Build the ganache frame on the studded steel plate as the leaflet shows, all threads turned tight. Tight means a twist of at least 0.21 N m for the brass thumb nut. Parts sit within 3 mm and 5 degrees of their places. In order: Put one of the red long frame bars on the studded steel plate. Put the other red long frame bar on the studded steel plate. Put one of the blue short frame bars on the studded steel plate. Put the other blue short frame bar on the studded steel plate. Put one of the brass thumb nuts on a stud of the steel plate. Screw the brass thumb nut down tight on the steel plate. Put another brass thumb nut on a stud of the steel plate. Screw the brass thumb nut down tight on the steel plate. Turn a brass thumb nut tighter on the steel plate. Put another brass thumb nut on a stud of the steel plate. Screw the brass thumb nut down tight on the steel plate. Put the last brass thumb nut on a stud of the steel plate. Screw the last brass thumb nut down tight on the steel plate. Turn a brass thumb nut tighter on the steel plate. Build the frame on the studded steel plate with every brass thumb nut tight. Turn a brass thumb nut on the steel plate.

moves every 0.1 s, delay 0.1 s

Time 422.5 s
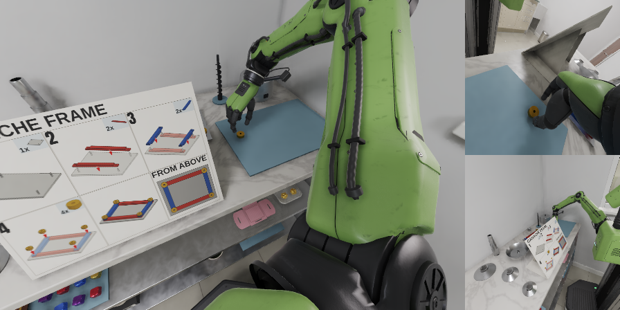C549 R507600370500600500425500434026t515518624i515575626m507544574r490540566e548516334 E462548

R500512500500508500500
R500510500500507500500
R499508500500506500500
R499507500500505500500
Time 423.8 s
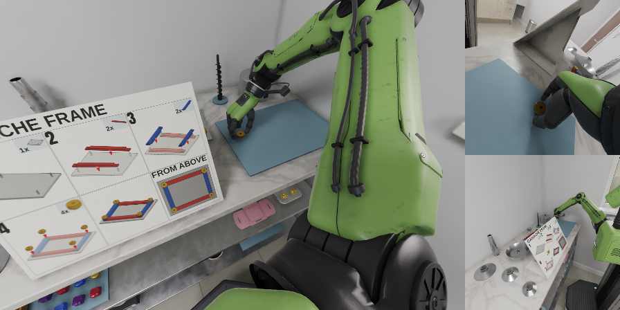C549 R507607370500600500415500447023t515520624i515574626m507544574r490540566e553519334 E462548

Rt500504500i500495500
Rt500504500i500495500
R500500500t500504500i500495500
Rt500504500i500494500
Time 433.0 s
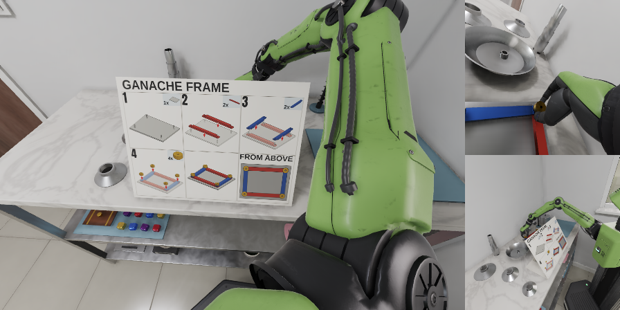C549 R509603411500600500425500566012t515528624i515565625m507545563r490543556e550521336 E462548

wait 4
Rt501506498i501494498m500500501r500500501
Rt500496500i500504500m500500502r500499502
Rt498495500i502505500m500500503
Rt493497500i507503500m500500503r500499502
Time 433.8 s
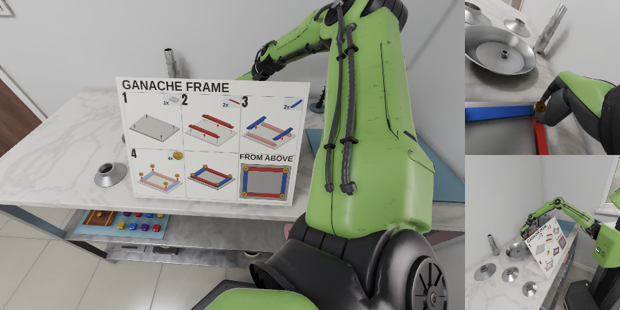C549 R509603411500600500425500566015t515526624i515567625m507545564r490543557e550521336 E462548

Rt487502500i513498500r500500502
Rt484507500i514493500m500500502r500500502
Rt489509500i510492500r500500502
Rt498510500i502491499m500500502
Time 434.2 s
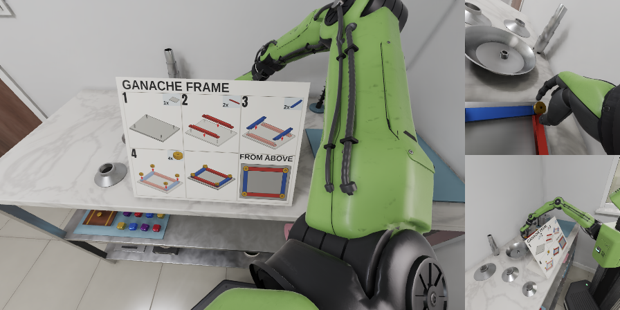C549 R509603411500600500425500566012t500528624i530565625m507545567r490542559e550521336 E462548

Rt507512499i495489498
Rt511513499i493487497r500500501
Rt511507500i494491498
Rt511507499
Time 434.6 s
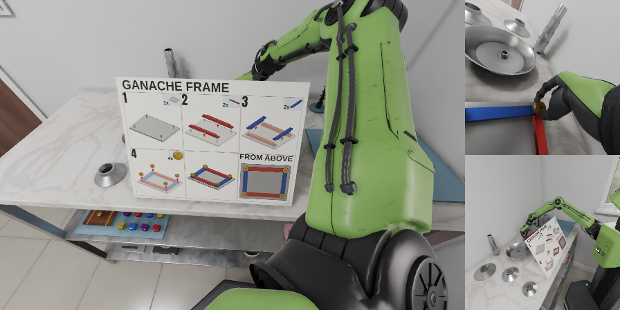C549 R509603411500600500425500566002t501535624i529559625m507545568r490542561e550521336 E462548

Rt512507498i494492496
Rt512508498i493492496
Rt513508497i493492495m500500501
R500500499t513510497i493491496
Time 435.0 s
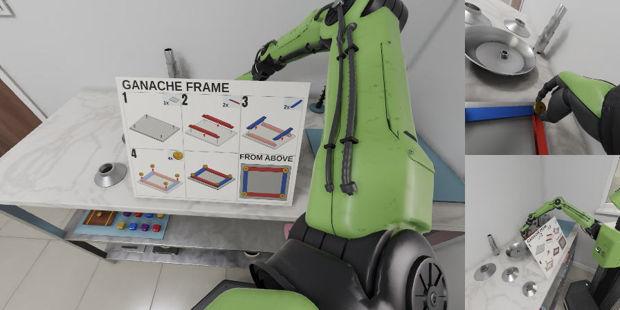C549 R509603411500600500425500566007t505531625i525562626m507545568r490542561e550521336 E462548

Rt513511496i494489496
Ri495488496r500500501
Rt509513496i497487497
Rt504499500i497501500
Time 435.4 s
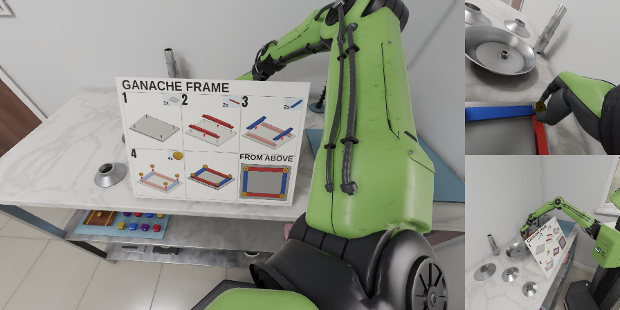C549 R509603411500600500425500566011t514529624i516565625m507545569r490542561e550521336 E462548

Rt503496500i499504500
Rt501495500i499504500
Rt495496500i504502500
Rt488500500i511499500
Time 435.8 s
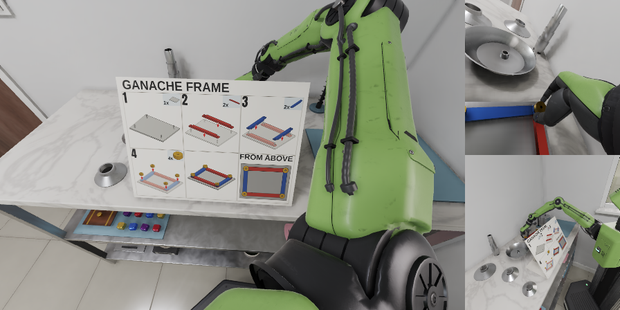C549 R509603411500600500425500566017t517525624i515569626m507545569r490542562e550521336 E462548

Rt483505500i515495500
Rt485508500i514493500
Rt493509499i506491499
Rt503512499i498489498
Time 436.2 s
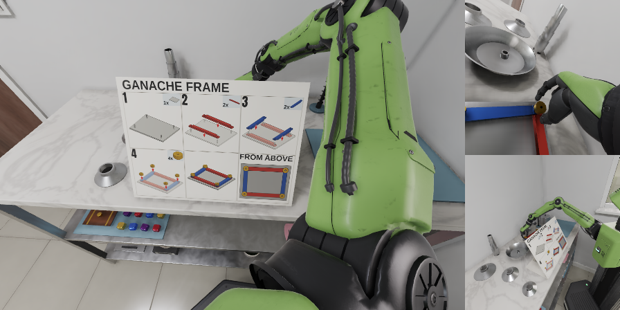C549 R509603411500600500425500566011t499529625i531564626m507545569r490542562e550521336 E462548

R500500500t510513499i493487497
Rt512508500
Ri495492497
Rt511507499i494492497
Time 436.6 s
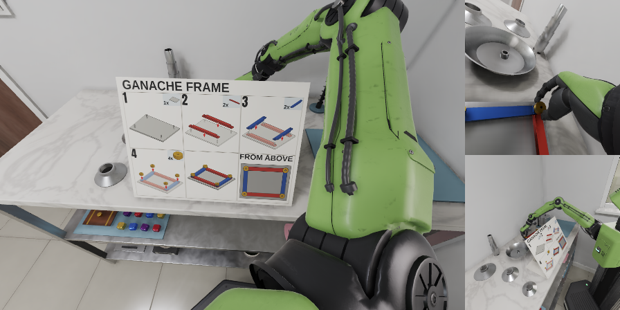C549 R509603411500600500425500566003t502534625i529559626m507545569r490542562e550521336 E462548

Rt511507498i493492496
Rt512508497i493491496
Rt512509497i493490496
Rt513510496i494490496
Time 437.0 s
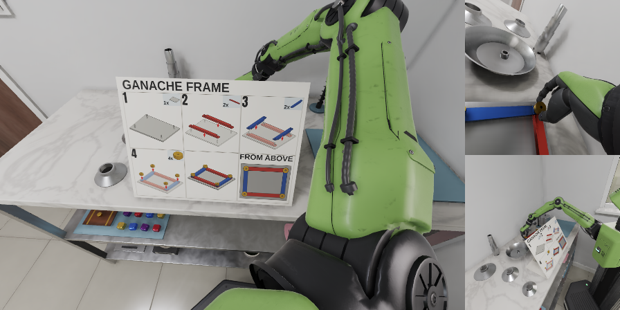C549 R509603411500600500425500566008t506531625i524563626m507545569r490542562e550521336 E462548

Ri494489496
Rt510513496
Rt504499500i497500500
Rt503497500i499503500
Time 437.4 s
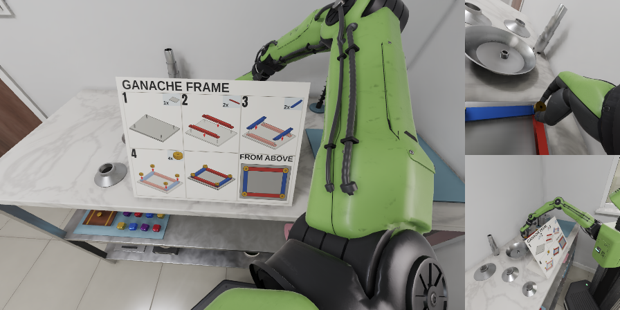C549 R509603411500600500425500566012t515529624i515566625m507545569r490542562e550521336 E462548

Rt501495500i499504500
Rt498496500i501503500
Rt491498500i508501500
Rt484503500i514496500
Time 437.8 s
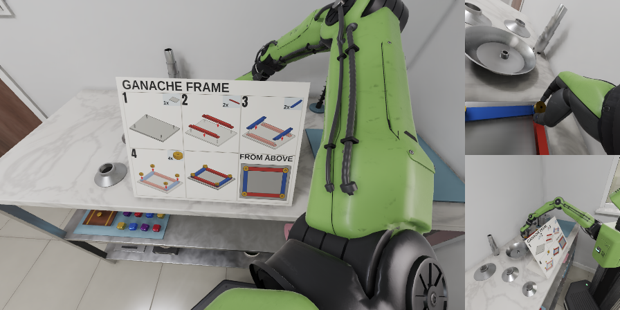C549 R509603411500600500425500566018t516524624i515570626m507545569r490542562e550521336 E462548

Rt484508500i516493500
Rt490509500i510491499
Rt499511499i501490498
Rt507512499i494488497
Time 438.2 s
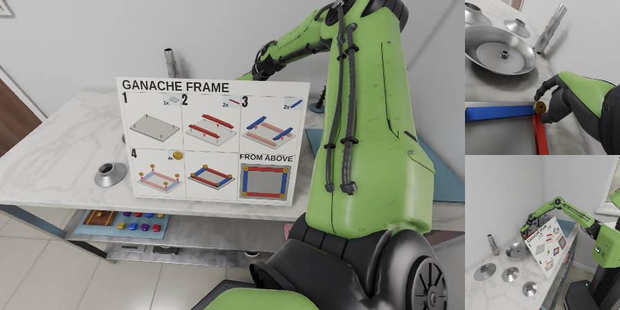C549 R509603411500600500425500566007t499531625i532562625m507545569r490542562e550521336 E462548

Rt510512499i492488497
Rt511507500i494491498
Rt511507499i495492497
Rt512507498i495492496
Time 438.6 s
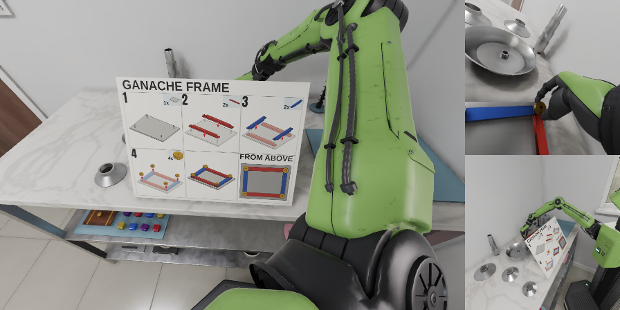C549 R509603411500600500425500566003t502534625i528560626m507545569r490542562e550521336 E462548

Rt512508498i493492496
Rt512509497i492491496
Rt512510497i492490496
Rt512511496i494489496
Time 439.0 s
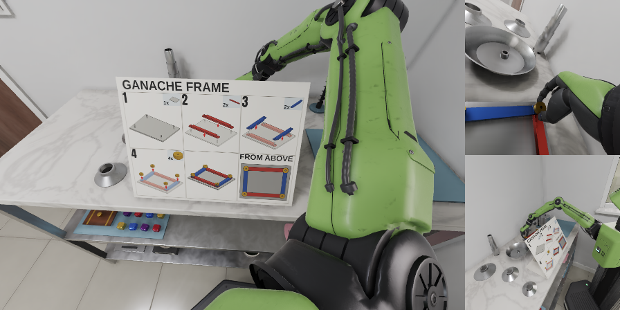C549 R509603411500600500425500566009t508530625i522564626m507545569r490542562e550521336 E462548

Ri496488496
Rt509513496
Rt503498500i498501500
Rt501495500i499504500
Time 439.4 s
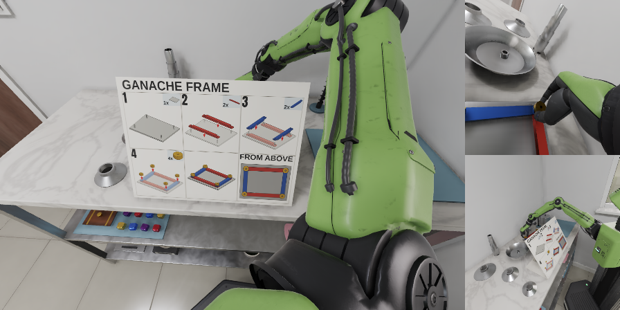C549 R509603411500600500425500566012t516529625i515566625m507545569r490542562e550521336 E462548

Ri500504500
Rt494497500i505502500
Rt487501500i512498500
Rt483506500i516494500
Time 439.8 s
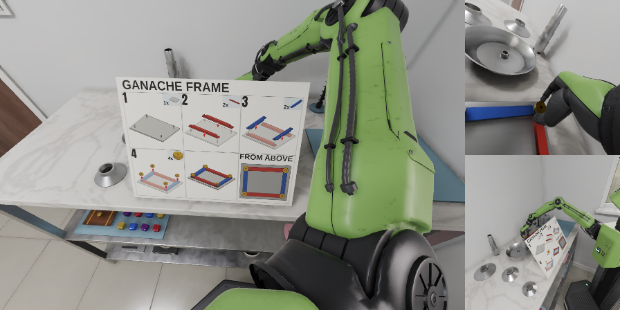C549 R509603411500600500425500566018t514524625i517570625m507545569r490542562e550521336 E462548

Rt487509500i513492500
Rt496510499i505491499
Rt505512499i497489498
Rt510513498i493487496
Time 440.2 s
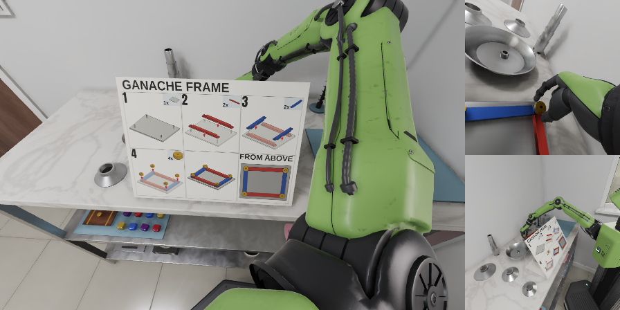C549 R509603411500600500425500566004t500533624i532560625m507545569r490542562e550521336 E462548

Rt511507500i494491498
Ri494492497
Rt511507499i493492497
Rt511507498i493492496
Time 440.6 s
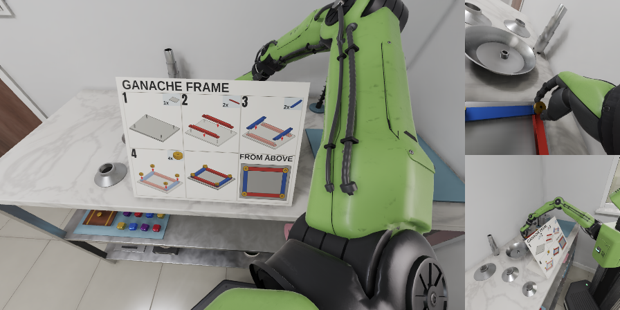C549 R509603411500600500425500566004t503534625i529560625m507545569r490542562e550521336 E462548

Rt512508497i493491496
Rt513509497i493491496
Rt512511496i493490496
Rt511512496i494489496
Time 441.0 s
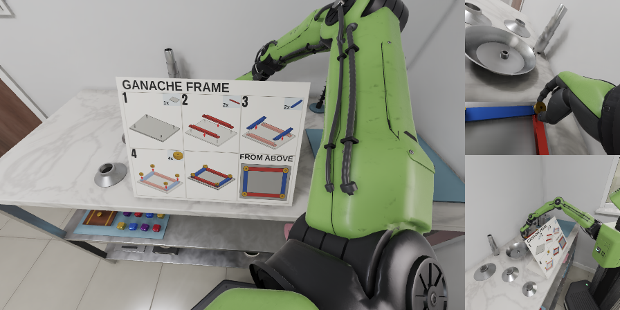C549 R509603411500600500425500566010t509530625i521564626m507545569r490542562e550521336 E462548

Rt509513496
Rt504499500i498500500
Rt502496500i499503500
Rt501495500i499504500
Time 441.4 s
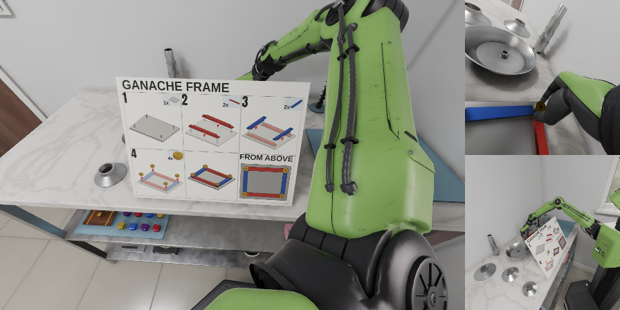C549 R509603411500600500425500566013t516528625i515567626m507545569r490542562e550521336 E462548

Rt496496500i502503500
Rt489499500i509500500
Rt484504500i515496500
Rt484508500i515492500
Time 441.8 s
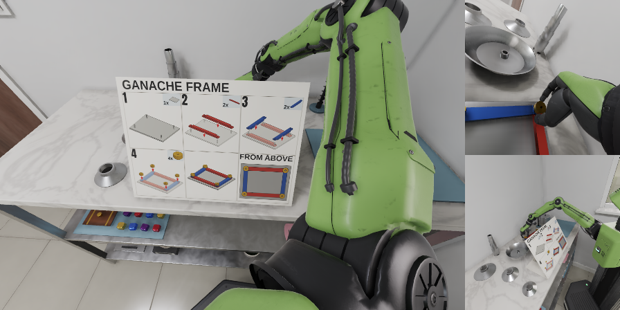C549 R509603411500600500425500566018t510524625i520569626m507545569r490542562e550521336 E462548

Rt492509499i509491499
Rt502511499i500490498
Rt509513499i494488497
Rt510512499i493488497
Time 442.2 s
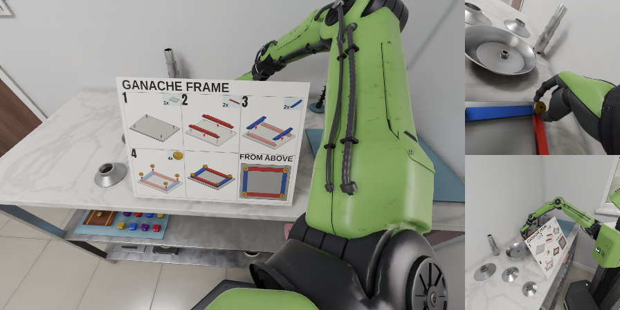C549 R509603411500600500425500566003t500534624i531559625m507545569r490542562e550521336 E462548

Rt510507500i494491498
Rt511507499i494492497
Rt512507498i493492496
R500501500t512508497i492492496
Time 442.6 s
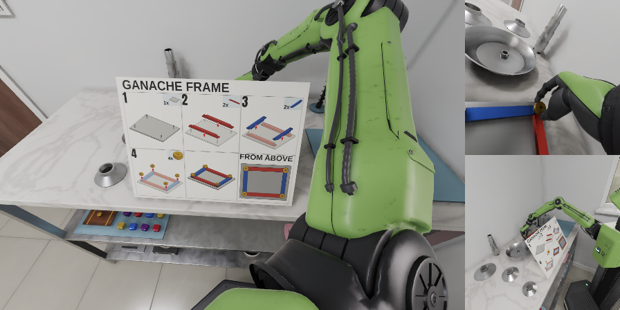C549 R509603411500600500425500566004t503533625i528560626m507545569r490542562e550521336 E462548

Rt512509497i492491496
Rt513510497i493490496
Rt512512496i495489496
Ri496488496
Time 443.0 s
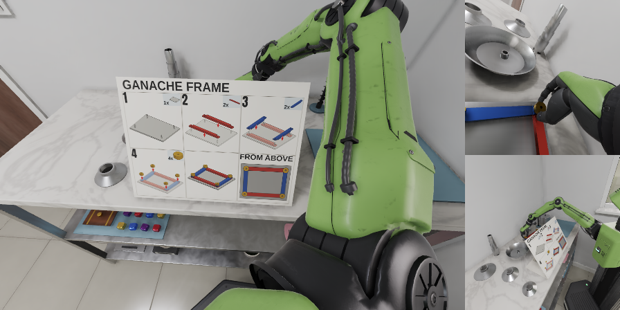C549 R509603411500600500425500566011t511529625i519565626m507545569r490542562e550521336 E462548

Rt508513496
Rt502497500i498502500
Rt501495500i499504500
Rt499495500i501504500
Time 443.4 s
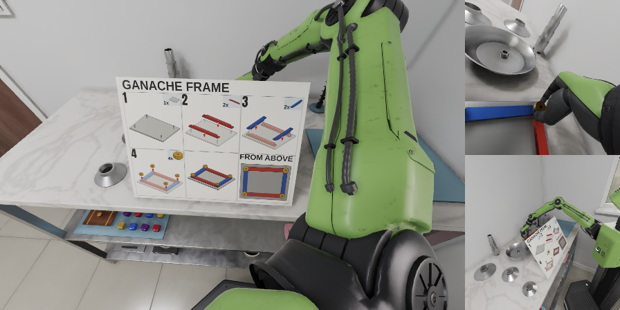C549 R509603411500600500425500566013t517528624i515567625m507545569r490542562e550521336 E462548

Rt493497500i507502500
Rt485502500i513498500
Rt483507500i516493500
Rt488509500i511492500
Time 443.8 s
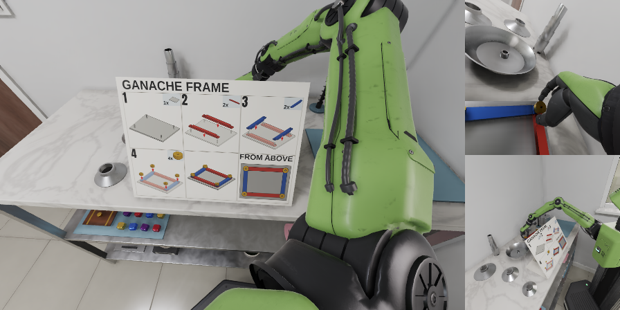C549 R509603411500600500425500566017t507525625i524569626m507545569r490542562e550521336 E462548

Rt498510499i503490499
Rt506512499i495488498
Rt510513498i493487496
Rt511507500i494491497
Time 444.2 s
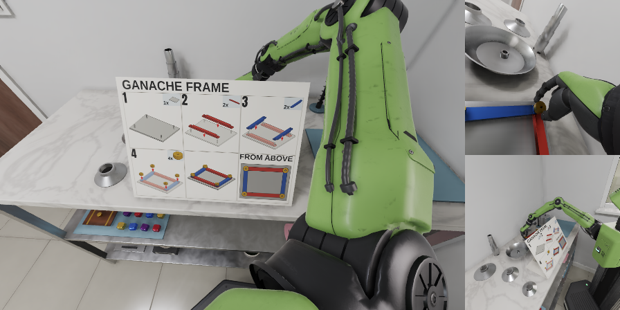C549 R509603411500600500425500566002t501535624i530559625m507545569r490542562e550521336 E462548

Ri494492497
Rt511507499i493492497
Rt512507498i493492496
Rt512508497i493491496
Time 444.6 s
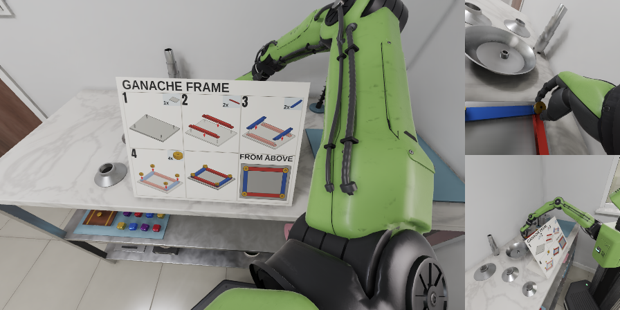C549 R509603411500600500425500566005t504533625i527561626m507545569r490542562e550521336 E462548

Rt512510497i493490496
Rt512511496i494489496
Rt511512496i495488496
hold
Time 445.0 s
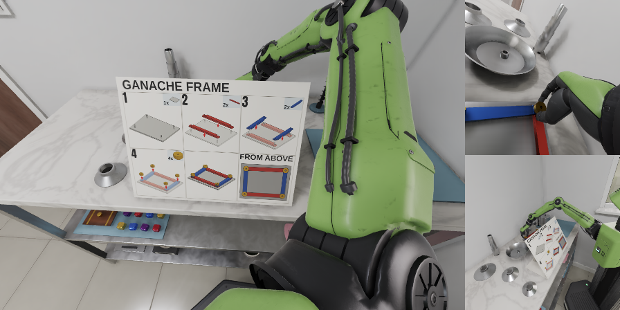C549 R509603411500600500425500566011t512529625i518565626m507545569r490542562e550521336 E462548

Rt504499500i498501500
Rt502496500i499504500
Rt500495500i499504500
Rt495496500i504502500
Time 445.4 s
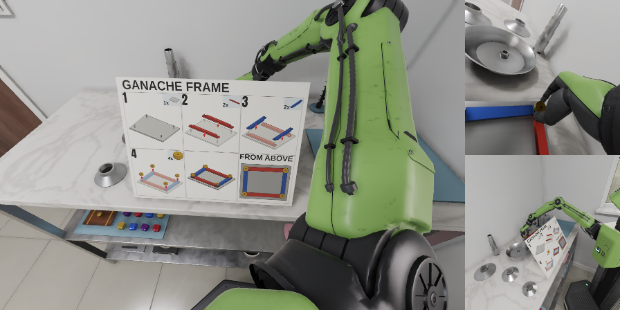C549 R509603411500600500425500566015t517526625i515568626m507545569r490542562e550521336 E462548

Rt488500500i511499500
Rt483505500i515495500
Rt485508499i514492499
Rt493510499i506491499
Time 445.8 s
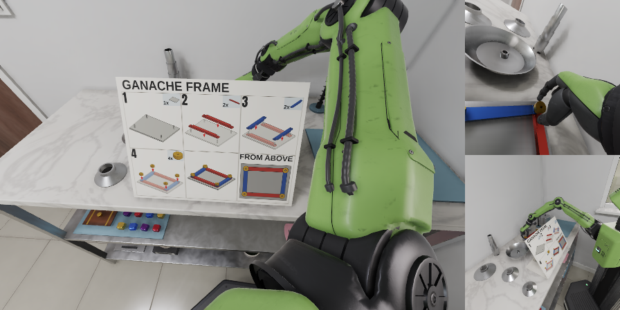C549 R509603411500600500425500566015t503526625i527567626m507545569r490542562e550521336 E462548

Rt503512499i498489498
Rt509513499i493488497
Rt512508500
hold
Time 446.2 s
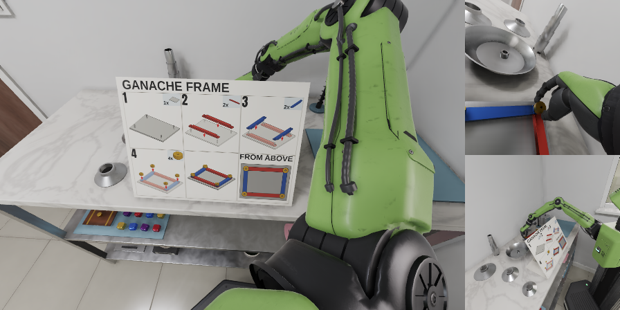C549 R509603411500600500425500566002t501535624i530559625m507545569r490542562e550521336 E462548

Rt511506499i494492497
Rt511507498i493492496
Rt512508497i492492496
Rt513509497i493491496
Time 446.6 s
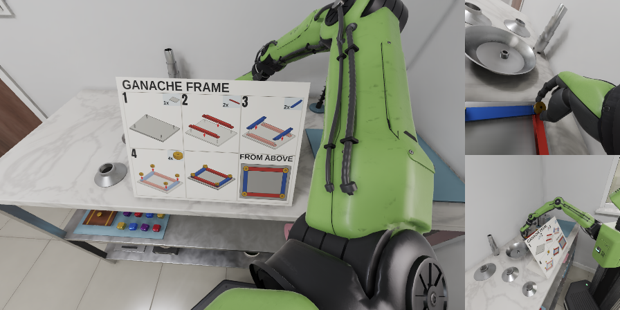C549 R509603411500600500425500566006t504532624i526562625m507545569r490542562e550521336 E462548

Rt512510497i493490497
Rt511511496i494488496
Rt510512496
Rt505499500i498500500
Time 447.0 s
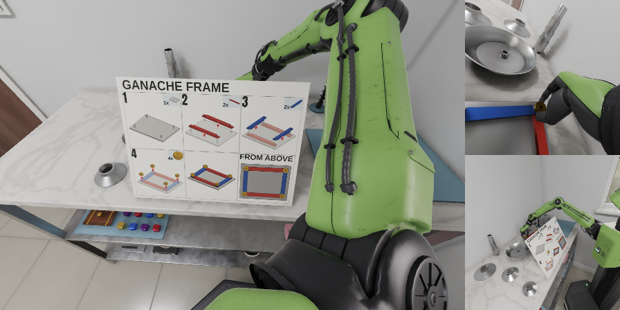C549 R509603411500600500425500566011t513529624i516566625m507545569r490542562e550521336 E462548

Rt502497500i499503500
Rt501495500i499504500
Rt498496500i501503500
Rt491498500i508501500
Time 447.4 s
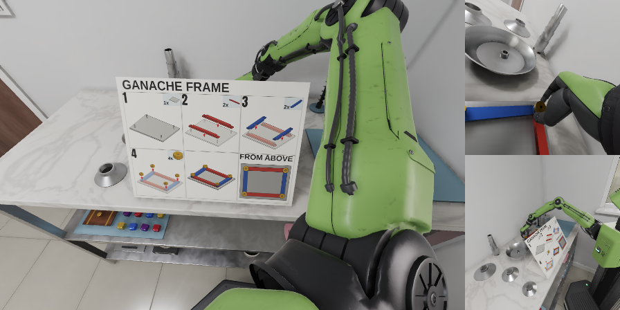C549 R509603411500600500425500566017t517525624i514569625m507545569r490542562e550521336 E462548

Rt485504500i515496500
Rt483508500i516493500
Rt490509499i510491499
Rt500510499i501490498
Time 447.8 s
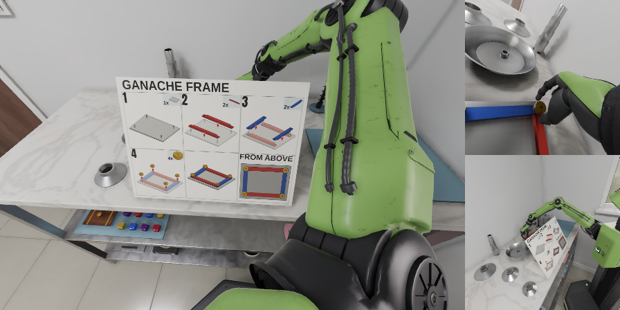C549 R509603411500600500425500566012t500528625i531565626m507545569r490542562e550521336 E462548

Rt508512499i494488497
Rt510512499i492488497
Rt510507500i494491498
Rt511507499i495492497
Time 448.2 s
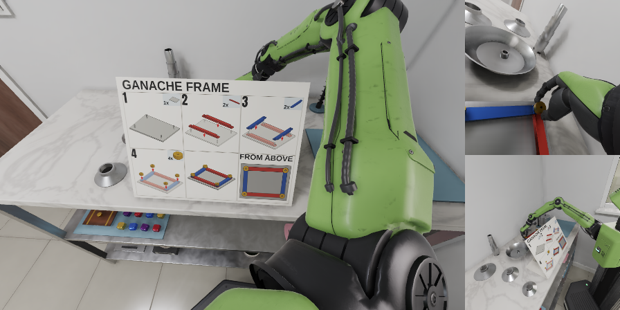C549 R509603411500600500425500566002t501535624i529559625m507545569r490542562e550521336 E462548

Rt511507499i494492497
Rt512508498i493492496
Rt512508497i492491496
Rt513510497i493490496
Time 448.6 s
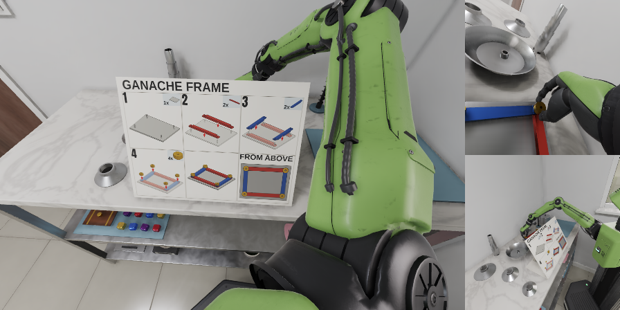C549 R509603411500600500425500566007t506531625i525563626m507545569r490542562e550521336 E462548

Rt512511496i494489496
Rt510512496i496488496
Rt508513496
Rt503498500i498501500
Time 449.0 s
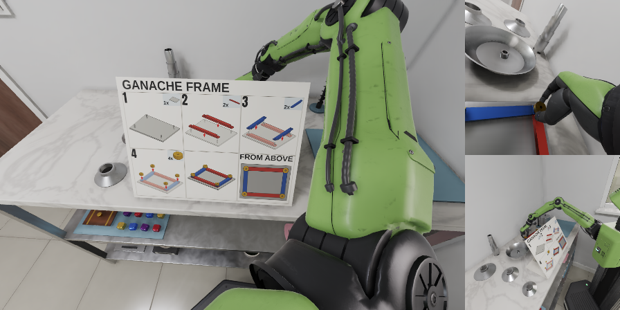C549 R509603411500600500425500566012t515529625i516566625m507545569r490542562e550521336 E462548

Rt502495500i499504500
Rt500495500i499504500
Rt494497500i505502500
Rt487501500i512498500
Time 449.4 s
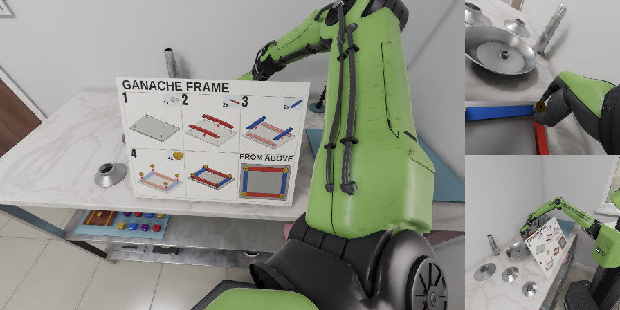C549 R509603411500600500425500566018t517524625i515569625m507545569r490542562e550521336 E462548

Rt483506500i516494500
Rt486509500i512492500
Rt495510499i504491499
Rt505512499i497489498
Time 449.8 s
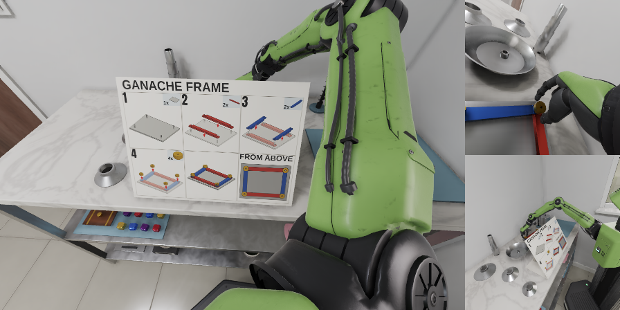C549 R509603411500600500425500566009t499530625i531563626m507545569r490542562e550521336 E462548

Rt510513498i493487496
Rt511507499i494491497
hold
Rt511506499i494492497
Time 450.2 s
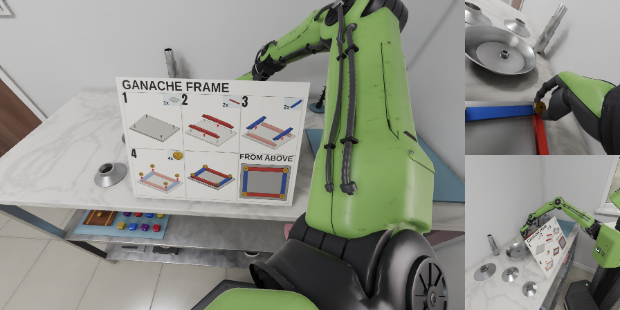C549 R509603411500600500425500566003t502535624i529560625m507545569r490542562e550521336 E462548

Rt511507498i493492496
Rt512508498i492491496
Rt513509497i493490496
R500500500t512510497i494489496
